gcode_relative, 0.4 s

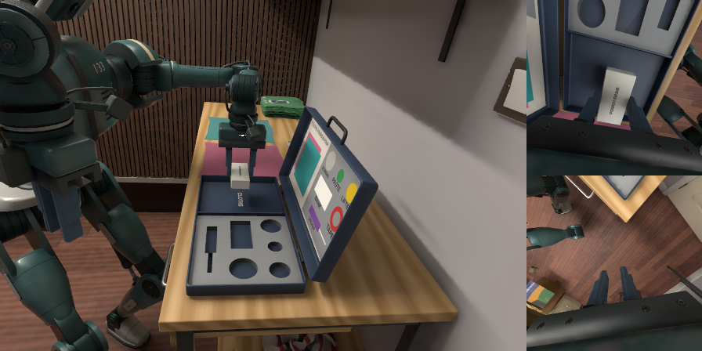R 442 -242 218, -1 -1 -100, 100 0 -1, 22. L 410 210 95, 0 0 -100, -82 -58 0, 44. Base. Camera 788 -405 474, -40 79 -47, 87 49 8

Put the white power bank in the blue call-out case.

T2 G91 G1 X61.2 Y-84.2 Z-5.3 A0.0 B0.0 C0.0 S34.6
